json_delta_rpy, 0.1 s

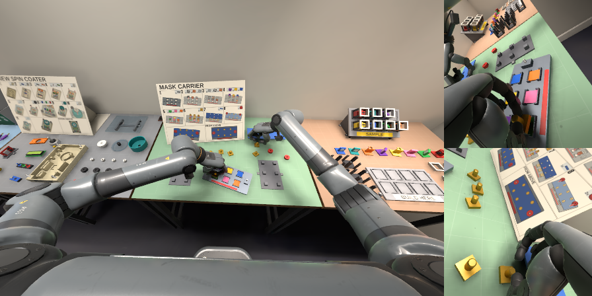R 645 -172 29, 0 0 -100, 56 83 0, 9, tips 18 29 108, 25 64 109, 6 44 75, -13 40 67. L 449 37 31, 1 0 -100, -27 96 -1, 0, tips 17 -34 107, 25 -56 109, 6 -45 64, -14 -43 56. Base. Camera 126 2 618, 62 2 -78, 3 -100 0

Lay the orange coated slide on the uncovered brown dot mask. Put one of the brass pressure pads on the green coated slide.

{"left": {"position": {"x": -0.5, "y": 0.6, "z": -0.9}, "rotation": {"roll": -0.1, "pitch": 0.0, "yaw": 1.3}}}
